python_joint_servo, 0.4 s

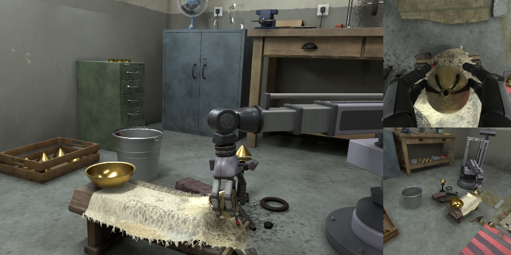R joints 1 92 92 7 -97 -43, 684 22 255, -12 12 -99, 73 68 0, 60, tips 18 -38 147, 18 38 147, -18 50 147, -18 -49 147. Torso joints 167. Camera 1055 792 662, -29 -93 -21, -96 29 3
arm.servo_j([0.012, 0.092, 0.092, 0.122, -1.690, -0.750])
arm.gripper.move(0.060)
arm.move_thumb(0.018, -0.038, 0.147)
arm.move_index(0.018, 0.038, 0.147)
arm.move_middle(-0.018, 0.050, 0.147)
arm.move_ring(-0.018, -0.049, 0.147)
torso.move(0.167)

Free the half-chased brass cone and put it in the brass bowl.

arm.servo_j([0.013, 0.092, 0.092, 0.125, -1.693, -0.750])
arm.gripper.move(0.059)
arm.move_middle(-0.018, 0.000, 0.135)
arm.move_ring(-0.018, 0.001, 0.134)
torso.move(0.216)
